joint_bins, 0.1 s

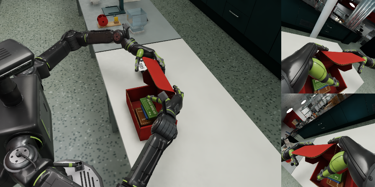R joints 89 51 -73 93 118 -36 51, 558 -81 229, -12 94 -32, 99 12 -2, 96, tips 15 -12 123, 24 105 124, 6 107 126, -10 40 66, -22 39 60. L joints 92 50 -76 91 121 -37 48, 562 79 233, -14 -93 -34, -99 14 2, 96, tips 15 12 123, 23 -104 125, 7 -106 126, -10 -40 66, -21 -39 59. Torso joints 239. Base. Camera 269 -680 866, 23 68 -70, 95 -31 1

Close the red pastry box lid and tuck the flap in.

126 133 127 136 125 132 131 255 128 128 128 128 128 128 128 128 128 128 128 128 128 128 128 127 132 127 136 125 132 132 255 128 128 128 128 128 128 128 128 128 128 128 128 128 128 128 128 128 128 128
